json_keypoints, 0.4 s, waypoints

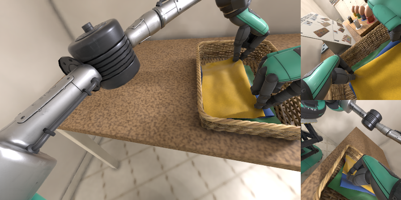R 482 -108 856, -2 5 -100, -14 99 5, 0, tips 15 40 125, 16 52 126, 6 45 62, -10 43 56, -22 42 51. L 676 -77 856, 0 5 -100, -15 99 5, 0, tips 14 -40 126, 16 -53 126, 7 -45 63, -10 -43 56, -22 -42 51. Base. Head 22 28. Camera 244 34 1094, 59 33 -74, 35 -93 -14
{"right": {"points": [483.9, -114.1, 976.1, 483.3, -117.9, 855.7, 480.5, -98.1, 856.8], "thumb": [14.9, 39.6, 125.1], "index": [16.5, 52.1, 125.8], "middle": [6.2, 45.0, 62.5], "ring": [-10.1, 43.2, 55.9], "little": [-21.8, 41.5, 50.8]}, "left": {"points": [676.7, -83.7, 975.5, 674.9, -67.3, 856.2, 677.8, -87.0, 855.1], "thumb": [14.4, -40.3, 125.8], "index": [16.2, -53.4, 126.1], "middle": [6.6, -44.8, 62.9], "ring": [-10.5, -42.5, 56.0], "little": [-21.9, -41.9, 51.2]}, "base": [0.0, 0.0, 0.000], "head": [0.386, 0.488]}

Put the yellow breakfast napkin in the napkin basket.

{"right": {"points": [487.4, -135.2, 967.8, 486.2, -137.2, 847.4, 483.4, -117.4, 848.8], "thumb": [16.1, 52.0, 121.2], "index": [18.1, 41.8, 122.2], "middle": [6.2, 44.8, 62.7], "ring": [-10.2, 43.5, 55.7], "little": [-21.4, 41.2, 51.1]}, "left": {"points": [679.6, -103.9, 967.3, 677.5, -86.6, 848.2, 680.5, -106.3, 846.9], "thumb": [16.4, -55.4, 121.6], "index": [18.4, -38.5, 121.3], "middle": [6.7, -44.8, 62.8], "ring": [-10.2, -42.6, 56.0], "little": [-21.4, -41.3, 51.8]}, "base": [-0.1, -0.3, 0.000]}
